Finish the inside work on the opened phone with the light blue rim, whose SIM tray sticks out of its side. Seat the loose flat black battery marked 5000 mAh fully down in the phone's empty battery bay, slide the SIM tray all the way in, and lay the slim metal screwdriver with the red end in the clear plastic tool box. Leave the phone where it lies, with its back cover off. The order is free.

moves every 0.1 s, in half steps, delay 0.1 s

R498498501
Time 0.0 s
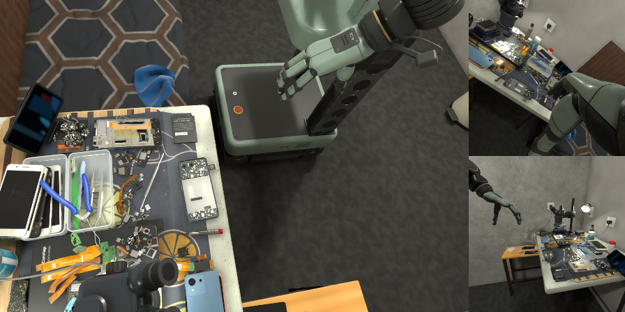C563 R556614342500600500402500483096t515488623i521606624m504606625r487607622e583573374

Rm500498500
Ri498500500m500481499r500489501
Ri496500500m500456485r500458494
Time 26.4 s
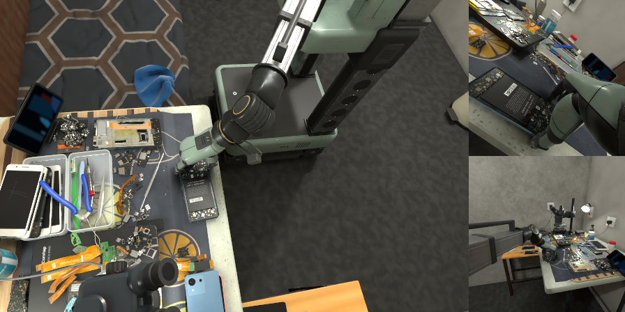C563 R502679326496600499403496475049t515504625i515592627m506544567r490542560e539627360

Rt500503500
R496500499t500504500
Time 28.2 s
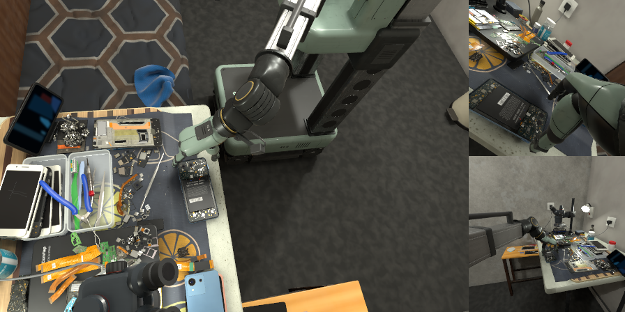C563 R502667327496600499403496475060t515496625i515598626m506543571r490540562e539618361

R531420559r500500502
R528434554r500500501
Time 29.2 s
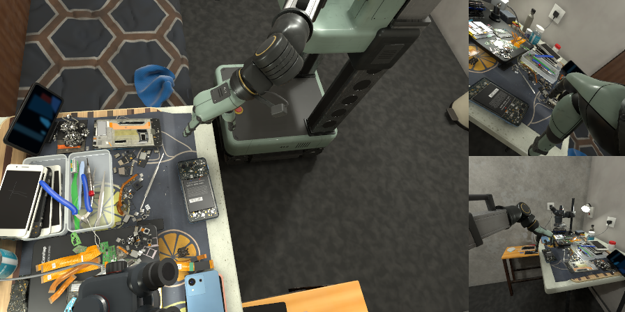C563 R508652338496600499403496475064t515493624i515601625m506543574r490540566e545604373

hold
hold
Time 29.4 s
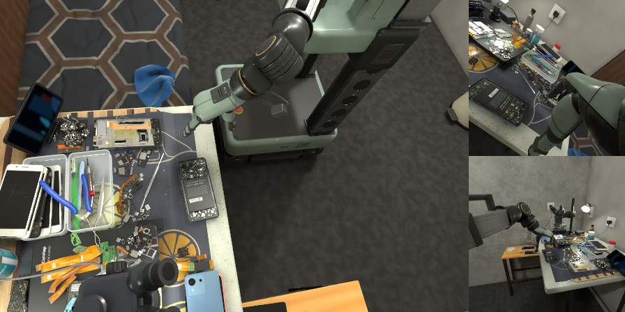C563 R508652338496600499403496475064t515493624i515601625m506543574r490540566e545604373

hold
hold
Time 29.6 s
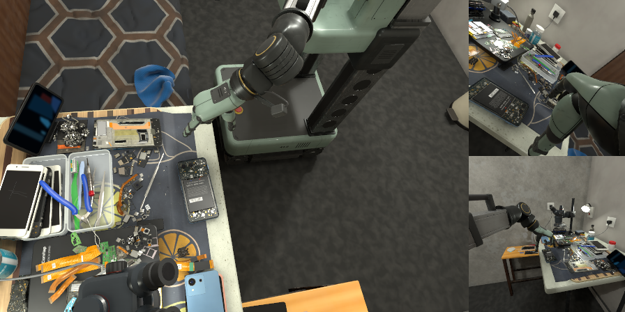C563 R508652338496600499403496475064t515493624i515601625m506543574r490540566e545604373

done
